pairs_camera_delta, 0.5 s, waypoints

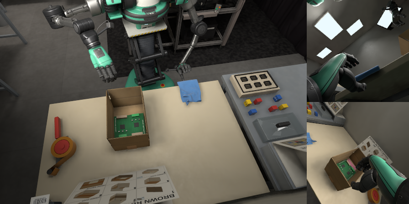R -197 -129 793, 4 58 81, 56 66 -50, 45, tips 15 17 125, 21 77 125, 4 77 126, -12 77 121, -28 79 110. L 214 -181 1184, 13 78 -61, 2 61 79, 67, tips 15 -6 124, 21 -88 126, 4 -88 125, -13 -88 122, -28 -90 109. Base. Camera 1711, 0 -51 -86

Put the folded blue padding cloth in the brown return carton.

R: position x=+0 y=+0 z=+0 grip=-1 thumb thumb_x=+0 thumb_y=+0 thumb_z=+0 index index_x=+0 index_y=+0 index_z=+0 middle middle_x=+0 middle_y=-1 middle_z=+0 ring ring_x=+0 ring_y=+0 ring_z=+0 little little_x=+0 little_y=-1 little_z=+0 | L: position x=+7 y=+31 z=-27 rotation rx=+0.7 ry=+0.0 rz=+0.0 grip=+1 thumb thumb_x=+0 thumb_y=+0 thumb_z=+0 middle middle_x=+0 middle_y=+0 middle_z=+0 ring ring_x=+0 ring_y=+0 ring_z=+0 little little_x=+0 little_y=+0 little_z=+0 | base forward=+0 left=+0 turn_left=+0.0
